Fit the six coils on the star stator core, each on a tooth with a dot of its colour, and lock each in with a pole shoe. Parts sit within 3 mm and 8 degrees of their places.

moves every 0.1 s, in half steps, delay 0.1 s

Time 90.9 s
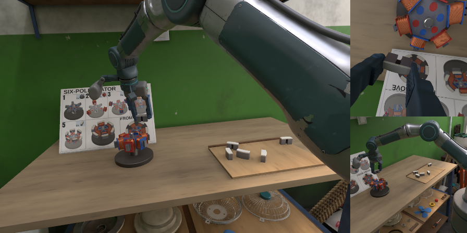C515 R460550434501594534400500503043e514469336

R473540504
R492536500
R500520497
hold
hold
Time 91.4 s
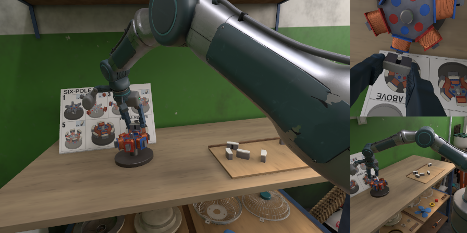C515 R452560435502594535400501504043e508477339

hold
hold
hold
R504496499
R506496497
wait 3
R503496497
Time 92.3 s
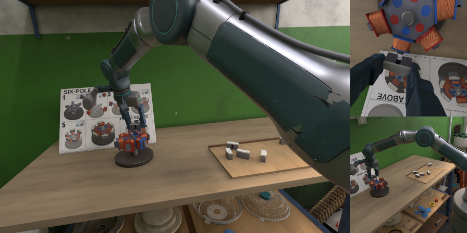C515 R453559435502594535400501504043e509476339

R504498493
R504500493499502499500
R503500492
R503502492
R503500492
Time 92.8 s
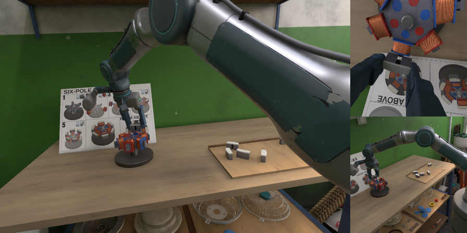C515 R453560434503594534400501505043e508476339

R503504494
R503512497
R504518499
R504520499
R501520499
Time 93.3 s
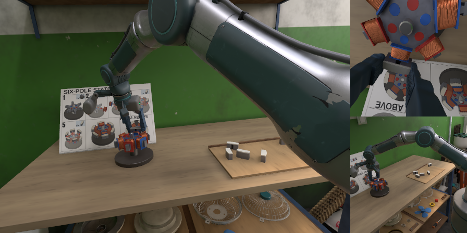C515 R453563433503594534400501505043e508476339

R503518497
R503510497
hold
hold
R501500499499500501510
R501500499499500501507
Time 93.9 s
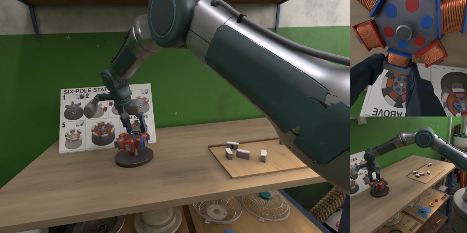C515 R453567433503594534400501505043e508477339

hold
hold
hold
R500492497503500500500
R499480499
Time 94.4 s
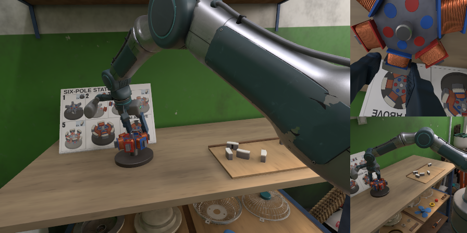C515 R453568433503594534400501505050e508478340

R499458499501500499500
R506436497500502500500
R514420495500506503500
R533430491500514508500
R553464485498524516500
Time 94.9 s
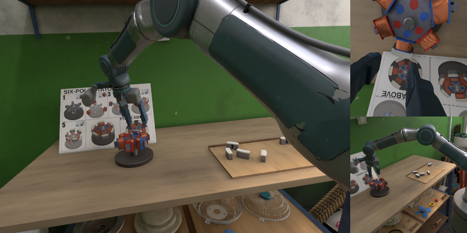C515 R454554433503594535400500508050e509474337

R568492481497530520500
R572500480498532521500
R570502480497534520500
R570504480495534518500
R571506481495534518500
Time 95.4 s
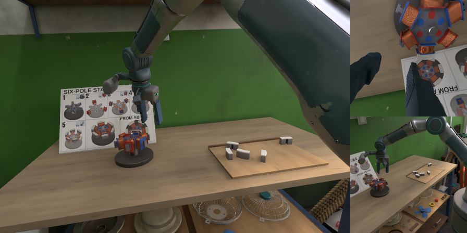C515 R471553428496594533408483536050e522461331

R572504480494534517500
R574504478493534513500
R574504478490534510500
R572506480490534507500
R572506480490534504500
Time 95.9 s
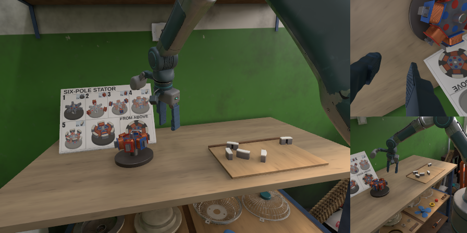C515 R488554423493595530425475561050e533453327

R571506481490534501500
R570504480489534497500
R570504480489534494500
R565504481489534491500
R565504481489534489500
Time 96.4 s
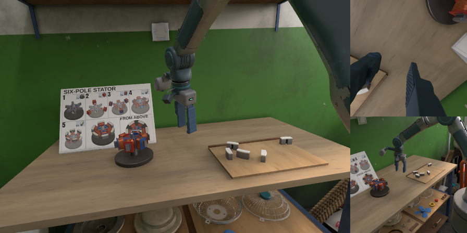C515 R508557418502598521451482585050e539450325

R565504481490532487500
R564504483492530486500
R563502481492530483500
R561504483493532482500
R563504481495532483500
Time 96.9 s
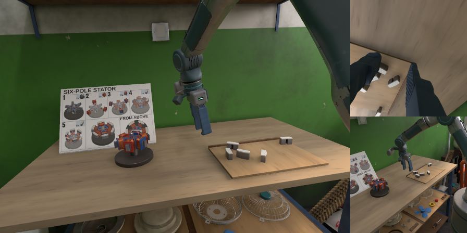C515 R525558413519598510477495597050e541451327

R565512481495530483500
R568526481496528482500
R558540485496522484500
R543544492499514490500
R526536495
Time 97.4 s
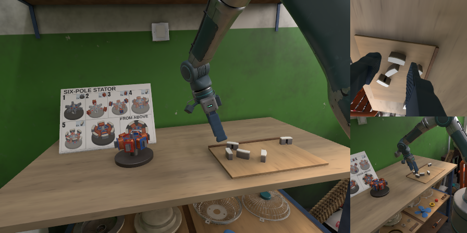C515 R541565409533594499501500600050e542453331

R510516496
hold
hold
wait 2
R500500500
hold
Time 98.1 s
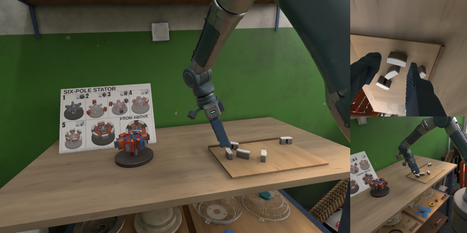C515 R543569409534594499502500600050e542455333

hold
hold
R503512494
R507528493500498500500
R510536493
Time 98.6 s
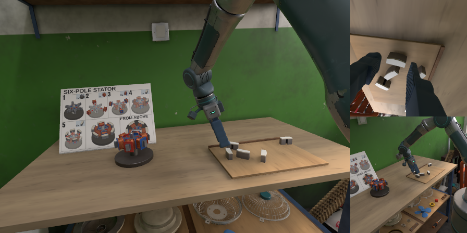C515 R543570409534594499502500600050e542455334

R513534496
R513532496
R511528497
R507516499
hold
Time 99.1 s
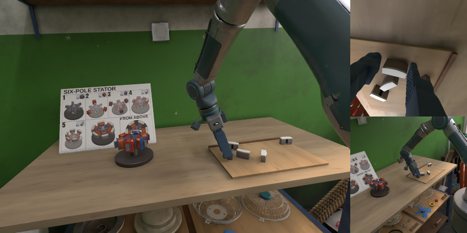C515 R546580408535594499502500600050e542458338

hold
R500496497500500500460
R500498497500500500460
R501498499500500500460
hold
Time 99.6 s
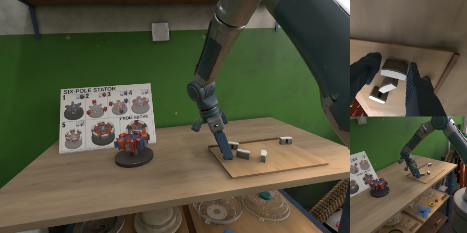C515 R546580408535594499501500600045e542458338

R501496499500500500490
R500496497501500501490
R500494497501500501490
R501478499
R501460499
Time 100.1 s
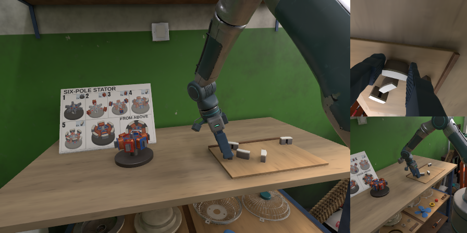C515 R546580408534594500501500600043e543458338

R501440499
R500432497
R500440497
R501456499
R501476499499500499500
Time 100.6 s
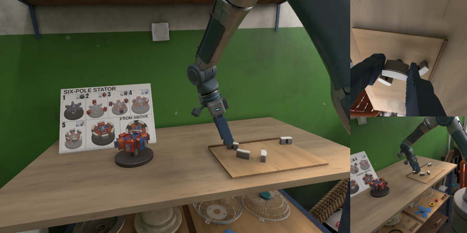C515 R546565408534594500501500600043e544453331

R500488500
hold
hold
R479494495501488507500
R455492491501478513500
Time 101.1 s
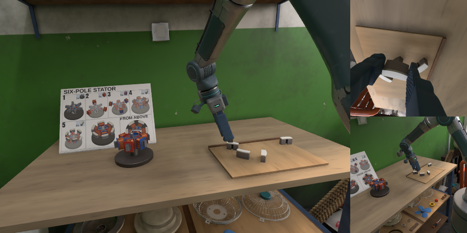C515 R545564408534594500501500600043e545452330

R439488489504474516500
R437490489503472517500
R435488491504470518500
R435488491505468517500
R434486489505468514500
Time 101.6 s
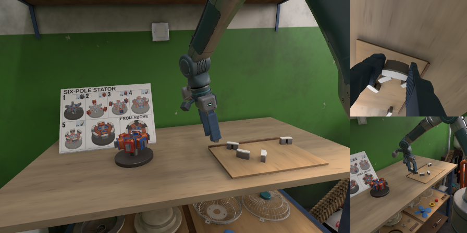C515 R529561406519598510475495597043e543448324

R432488488505468514500
R431486489507468513500
R432486488508468511500
R431486489508468509500
R431486489508468509500
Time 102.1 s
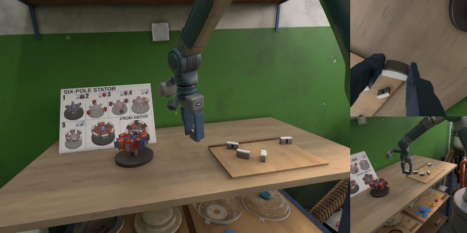C515 R511559404504598520448485584043e541445317

R429486488508466506500
R428486486508466503500
R427486488508466500500
R427484488510466499500
R425484486510466496500
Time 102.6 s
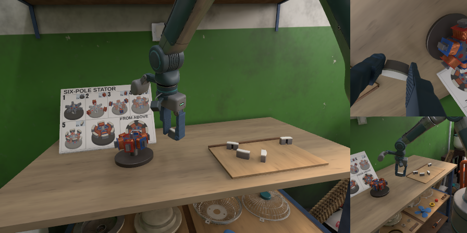C515 R491556401495596528426478563043e537445313

R425484486509466492500
R425486486506466489500
R428486486506466486500
R428484486506468486500
R427484485504468485500
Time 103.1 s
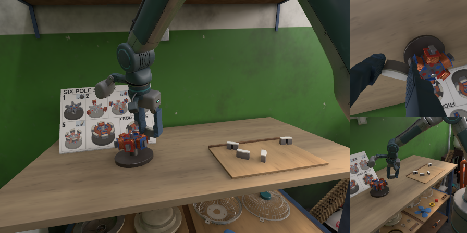C515 R473553399495595532409482538043e529447312

R427486485505468482500
R431494486505470482500
R441512488503474486500
R455530491502480490500
R476540495500488494500
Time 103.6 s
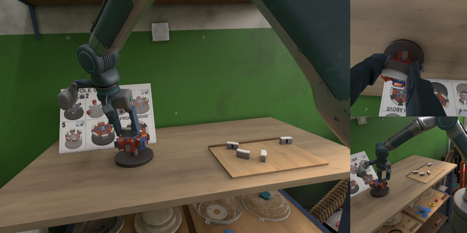C515 R453553395501594534400498509043e518452314

R493536496
R501520499501498501500
R503504497
hold
hold
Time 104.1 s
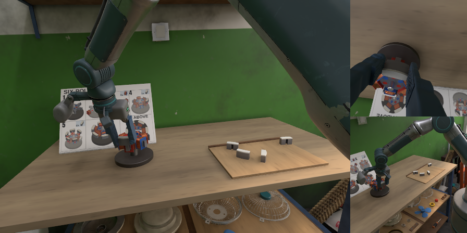C515 R451560395501594535400499505043e513455316

hold
hold
hold
R504496499
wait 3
R503498500
R503498503
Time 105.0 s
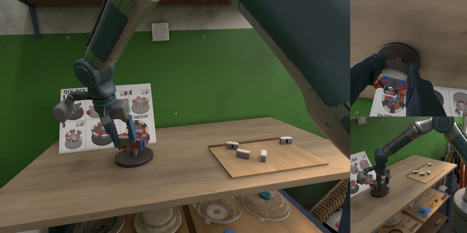C515 R451560395501594535400499505043e514455316

R504500504
R506500506499500499500
R506500506
R504500504
R503506500
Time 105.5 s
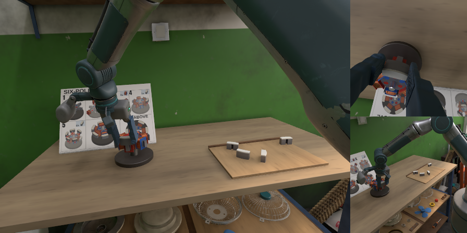C515 R452561397502594534400500505043e513456317

R501512499
R501518499
R503520497
R503520497
R503518497
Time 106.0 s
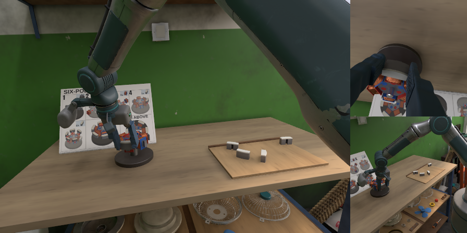C515 R452566397501594534400500505043e512458318

R504510499
hold
hold
R503502497499500501510
R503502497499500501507
hold
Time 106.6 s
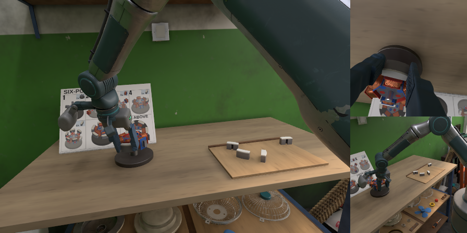C515 R452567397501594534400500505043e511458319

hold
R501498499
R499494499501500499500
R499478499
R500456497
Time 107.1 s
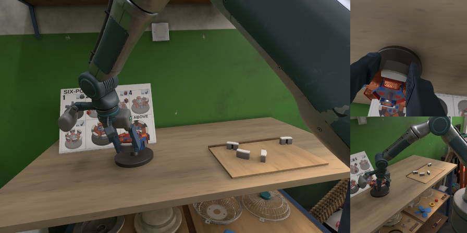C515 R452568397501594534400500505050e511458319

R509434497500502503500
R518420499500504503500
R547432499497506506500
R582468498497512511500
R606496500496514515500
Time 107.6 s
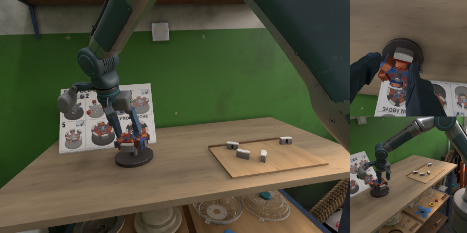C515 R455553397500594534400498507050e518452314

R613506499494516517500
R613506499494516514500
R613508499494518511500
R615508500496518507500
R615508500496518504500
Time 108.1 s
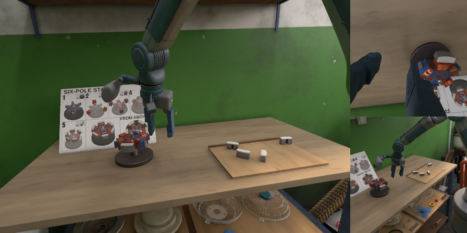C515 R481553396492595531403485520050e536443309

R616508499496520499500
R616508499497520494500
R617508500499520490500
R617508500499520487500
R617508500500522483500
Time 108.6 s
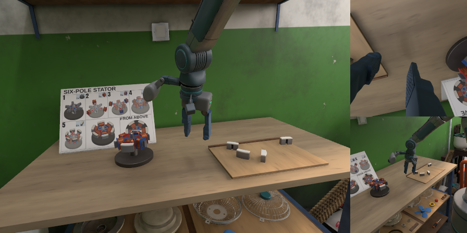C515 R511556396495596529408484537050e547440306

R617508500502522482500
R615514503502522482500
R605526507502520482500
R580540511503514486500
R549548513
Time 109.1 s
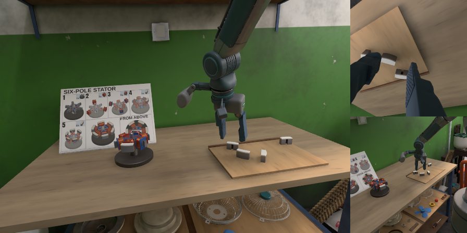C515 R544561397515595528417497555050e552440307

R522538512501502496500
hold
R500500500
hold
hold
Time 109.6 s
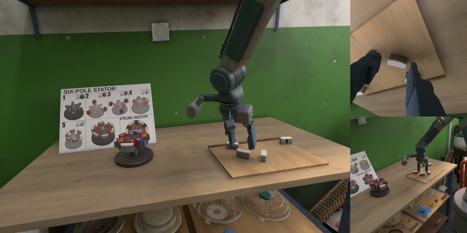C515 R551569399519594528418500558050e552442313

hold
R500498500
R497500500
hold
hold
R501496499
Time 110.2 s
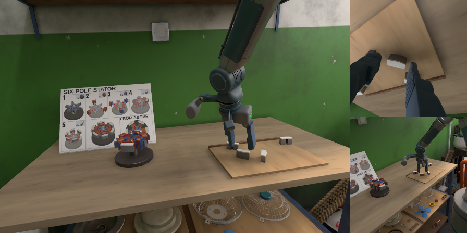C515 R551569399520594528418500558050e552442314

hold
R503500500
R506514503
R510528507
R513534510
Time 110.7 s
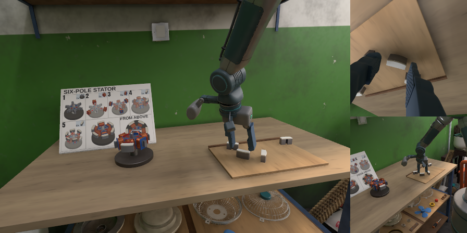C515 R551571400520594528418500558050e552443315

R511534509
R510532507
R507528507
R504516504
hold
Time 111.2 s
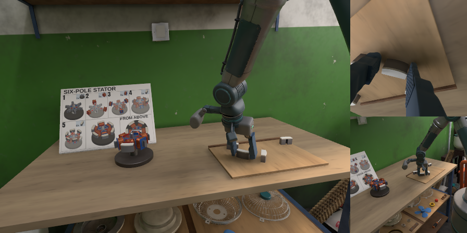C515 R554580403520594528418500558050e551447323

hold
R499496499500500500460
R500498500500500500460
R501498499500500500460
R501498499500500500490
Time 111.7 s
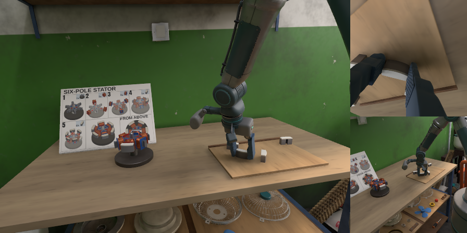C515 R554580403520594528418500558043e551447324

R500494497500500500490
R500478497500500500490
R500460497
R501442499
R500434500
R500440497
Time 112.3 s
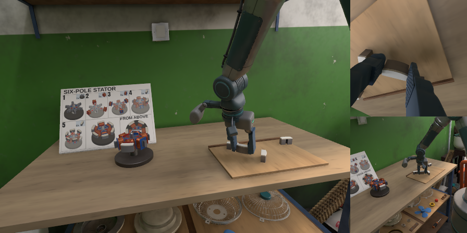C515 R554573403519594528418500558043e552444319

R500454497
R500474500
R500490500
hold
hold
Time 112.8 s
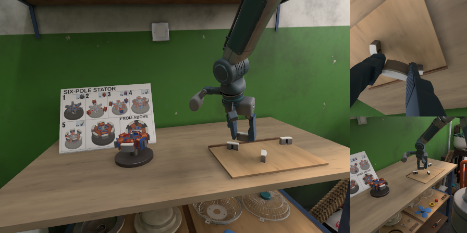C515 R554564403519594528418500558043e553442313

hold
hold
hold
R501496496
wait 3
R479494498499488499500
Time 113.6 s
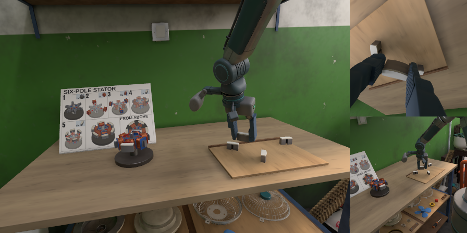C515 R554564403519594528418500558043e554442312

R456490498496476501500
R442488495496468501500
R439488495496466504500
R439486495496466504500
R441486496496466504500
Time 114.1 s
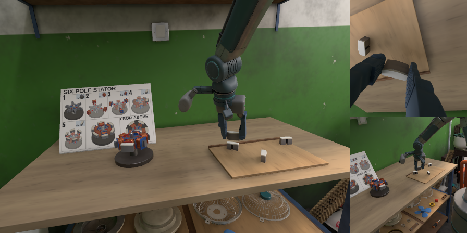C515 R543562402513595529408501539043e552441311

R439486495499466504500
R439488495499466504500
R439488495499466504500
R439488495499466501500
R439486495500466503500
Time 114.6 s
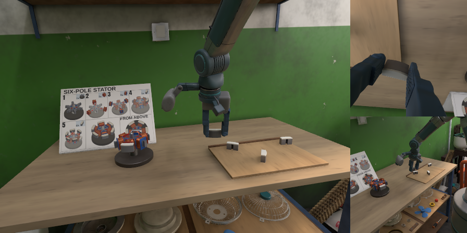C515 R527559402501596529400498508043e549441310

R439486495500464503500
R439486495500464503500
R439486495501466501500
R439486495501466501500
R439486495501466501500
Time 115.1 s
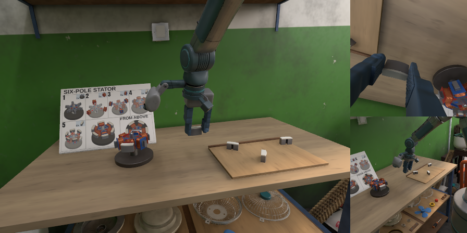C515 R510556401491596527403497476043e546441310

R439486495503466503500
R439486495501466501500
R439486495501466501500
R439486495501464501500
R441486493503464503500
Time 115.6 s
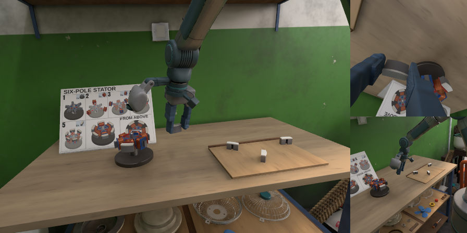C515 R494554400482595524415497447043e542443311

R441486493501466501500
R441488493503466500500
R442494495504466501500
R448512495504470504500
R459532495503478503500
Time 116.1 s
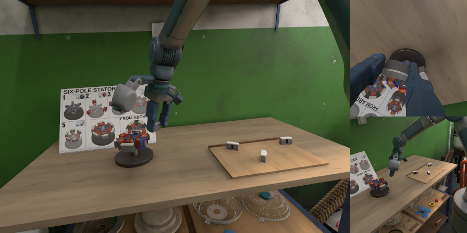C515 R477551399474595519437498422043e537445314

R476538498501486501500
R493534498501494501500
R501518499
hold
R503496497
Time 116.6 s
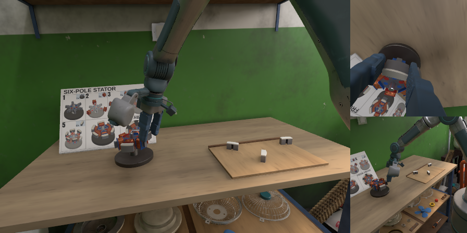C515 R471560399470594517446498416043e533448319

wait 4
R503496500
hold
hold
hold
R500498500
R499498501
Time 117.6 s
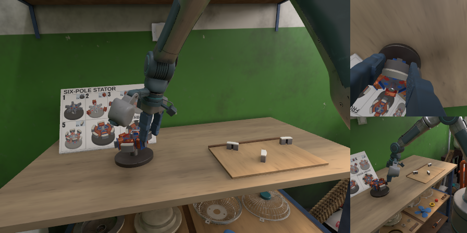C515 R471560399470594517446498416043e533448319

R496500501
R496500501501500501500
R496500501
R497500503
R499504501
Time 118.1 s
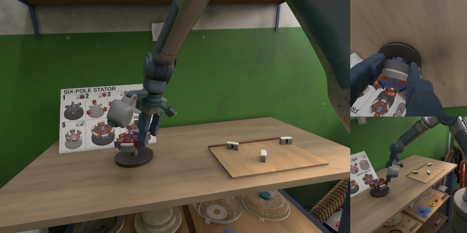C515 R470561400470594517446499416043e532449320

R501512499
R503518497
R501520499
R501520499
R503518497
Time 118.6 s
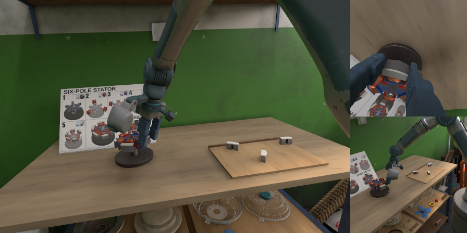C515 R470564400470594518446499416043e531451322

R503510497
hold
hold
R503502497500500500510
R503502497500500500507
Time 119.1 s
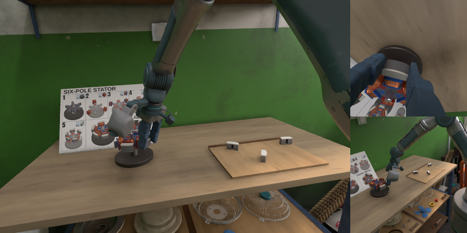C515 R470567400470594518446499416043e530451322

hold
hold
hold
R499494496
R499480496
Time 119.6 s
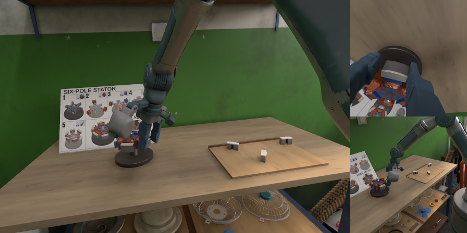C515 R470568400470594518446499416050e530451322

R501458496
R507436499500502500500
R514422500500506500500
R527434505499514499500
R548462509497524500500
